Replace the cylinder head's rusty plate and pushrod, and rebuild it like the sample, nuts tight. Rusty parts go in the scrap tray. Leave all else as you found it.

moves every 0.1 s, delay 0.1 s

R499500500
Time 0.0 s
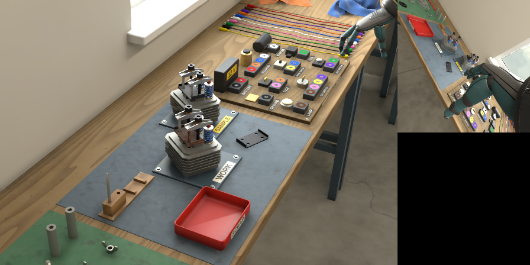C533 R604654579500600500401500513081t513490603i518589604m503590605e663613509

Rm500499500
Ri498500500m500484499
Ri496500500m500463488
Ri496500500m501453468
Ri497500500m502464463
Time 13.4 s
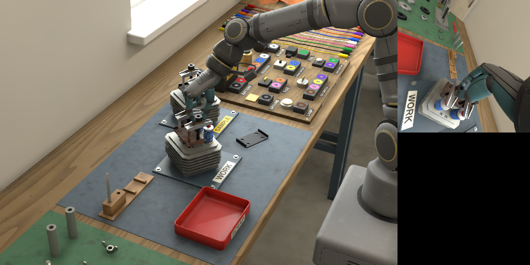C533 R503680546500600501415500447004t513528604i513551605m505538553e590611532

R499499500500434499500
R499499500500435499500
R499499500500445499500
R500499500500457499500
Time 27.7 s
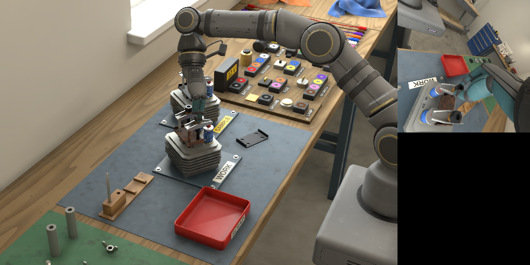C533 R503680546499600499510499400004t514528605i514552605m506537554e568630538

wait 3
R500498500
hold
R501498499
hold
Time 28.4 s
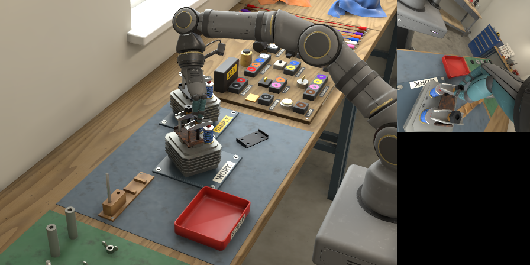C533 R503680546500600499510499401004t514528605i514552605m506537554e567631538

hold
hold
R500498500501505500500t500512496i501489496m500500499
R500498500501512500500t500504499i500497499m500500499
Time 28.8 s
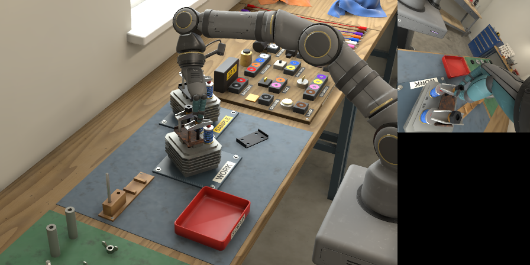C533 R503680546500600500509500400004t514527605i513551605m506537553e568630538

R500498500500531500500t500499500i500501500m500500501
R500498499500548500500t500499500i500501500m500500501
R501498500500562500500t500499500i500502500
R501499500500566500500t500499500i500502500
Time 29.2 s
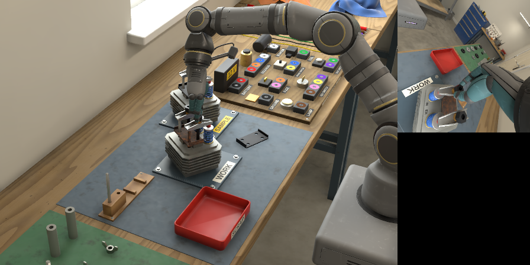C533 R503679545500600500462501407009t512524605i513553605m506537554e578619536

R501500500500567500500t501496499i500505500m500500501
R501500500500567501500t501496499i500505500m500499505
R501500501500567500500i500503500m500499506
R501500502500566500500t500499500m499500506
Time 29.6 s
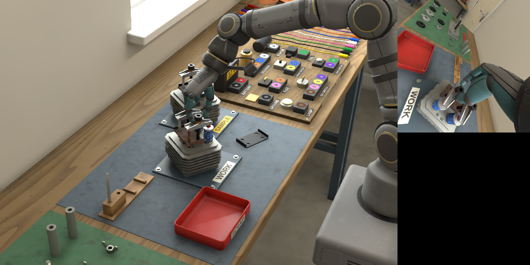C533 R503679545501600500407501464015t513520604i513558605m506536558e590605522

R500500501500560500500
R500499501501552501500
R499499500501546501500m500500502e502495471
R499499500501544500500
